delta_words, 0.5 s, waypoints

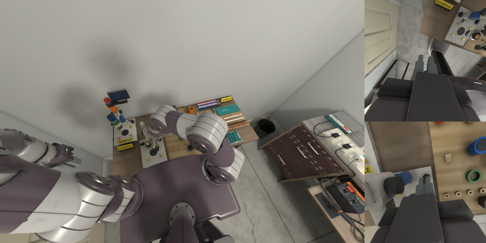R -176 824 374, -10 92 37, 96 0 28, 4. L -436 512 109, 0 100 1, 91 0 41, 13. Base. Camera 928, 0 86 52, 100 0 0

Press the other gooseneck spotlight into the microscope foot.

R right 1 down 10 tipaway 0 close 4 L right 1 near 1 tipaway 0 B500500500
